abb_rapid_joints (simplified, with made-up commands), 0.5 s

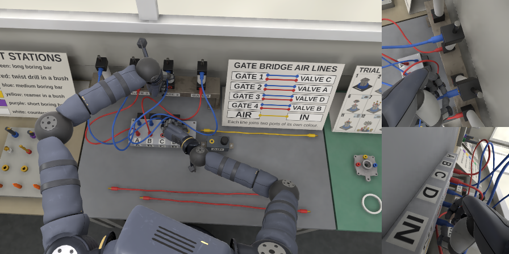R joints 44 23 -80 91 -20 -29 3, 596 46 54, 91 0 -42, 3 100 6, 7, tips 18 32 107, 18 63 108, 6 44 74, -10 40 66, -21 38 60. L joints 94 23 -96 73 -96 72 -18, 683 63 225, 42 -63 -65, 7 -70 71, 0, tips 18 -35 106, 20 -54 108, 7 -44 72, -10 -41 64, -21 -39 58. Torso joints 742. Base. Camera 82 -48 1191, 40 2 -92, 5 -100 0
T_ROB_R: MoveAbsJ [44.3,22.8,-79.8,90.7,-20.2,-28.9,3.0], v10, fine, tool0;
T_ROB_R: g_MoveTo 6.7;
T_ROB_R: Set_thumb [17.6,31.5,106.7];
T_ROB_R: Set_index [17.8,62.7,107.9];
T_ROB_R: Set_middle [6.3,43.8,73.9];
T_ROB_R: Set_ring [-10.0,40.0,66.3];
T_ROB_R: Set_little [-21.1,38.5,59.6];
T_ROB_L: MoveAbsJ [93.8,22.6,-96.2,73.4,-96.0,72.0,-18.0], v10, fine, tool0;
T_ROB_L: g_MoveTo 0.0;
T_ROB_L: Set_thumb [17.5,-35.2,106.0];
T_ROB_L: Set_index [19.8,-54.4,107.7];
T_ROB_L: Set_middle [6.6,-43.7,72.0];
T_ROB_L: Set_ring [-9.5,-40.5,64.1];
T_ROB_L: Set_little [-21.0,-39.1,57.9];
Set_torso [741.9];
Set_base [0.0,0.0,0.0];

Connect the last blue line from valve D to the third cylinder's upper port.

T_ROB_R: MoveAbsJ [44.4,22.7,-79.9,90.6,-20.1,-28.9,3.0], v10, fine, tool0;
T_ROB_R: g_MoveTo 6.8;
T_ROB_R: Set_thumb [18.1,31.5,106.2];
T_ROB_R: Set_index [17.2,62.8,107.5];
T_ROB_R: Set_middle [6.5,43.9,73.9];
T_ROB_R: Set_ring [-10.0,40.1,65.5];
T_ROB_R: Set_little [-21.1,39.5,59.6];
T_ROB_L: MoveAbsJ [93.9,22.6,-96.2,73.4,-96.1,72.0,-18.0], v10, fine, tool0;
T_ROB_L: Set_thumb [19.3,-51.6,97.7];
T_ROB_L: Set_index [22.2,-39.5,98.3];
T_ROB_L: Set_middle [6.6,-43.7,66.3];
T_ROB_L: Set_ring [-10.4,-40.4,58.6];
T_ROB_L: Set_little [-20.6,-39.1,53.4];
Set_base [0.1,0.0,0.0];
